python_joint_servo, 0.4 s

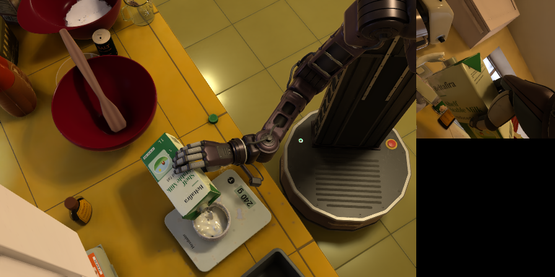R joints -10 14 33 105 -80 -40 84, 348 -566 117, 29 -88 -37, 18 -33 93, 52, tips 15 8 105, 17 72 106, 3 72 106, -10 72 102, -23 71 92. Torso joints 757. Camera 684 -440 1105, -39 -7 -92, -7 100 -5
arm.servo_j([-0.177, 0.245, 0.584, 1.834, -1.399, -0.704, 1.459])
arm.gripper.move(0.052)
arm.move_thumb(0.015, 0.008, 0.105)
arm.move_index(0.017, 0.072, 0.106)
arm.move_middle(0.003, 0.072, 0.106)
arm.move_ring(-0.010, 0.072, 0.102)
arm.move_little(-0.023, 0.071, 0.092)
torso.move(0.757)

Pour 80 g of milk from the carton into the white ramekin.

arm.servo_j([-0.179, 0.244, 0.583, 1.839, -1.403, -0.705, 1.461])
arm.gripper.move(0.037)
arm.move_thumb(0.015, 0.042, 0.097)
arm.move_index(0.017, 0.058, 0.105)
arm.move_middle(0.003, 0.066, 0.105)
arm.move_ring(-0.010, 0.069, 0.102)
arm.move_little(-0.023, 0.070, 0.092)
